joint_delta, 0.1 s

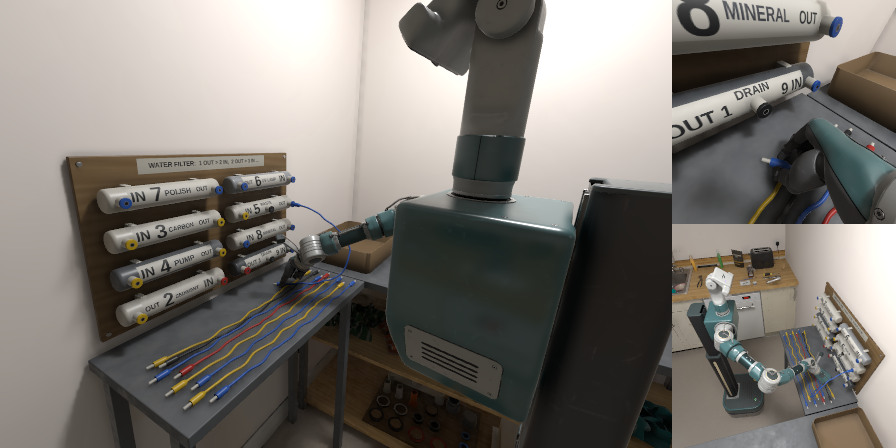R joints 76 47 -102 82 33 -50 127, 694 -255 15, 37 31 -87, 62 -78 -1, 2, tips 16 34 124, 17 58 126, 6 45 64, -10 43 57, -22 42 52. Torso joints 694. Base. Camera -34 412 505, 58 -77 -27, -79 -61 5

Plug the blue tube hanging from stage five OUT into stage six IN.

R501502500503500498500498t501511497i501489496m500500499r500501499l500500500 B500500500
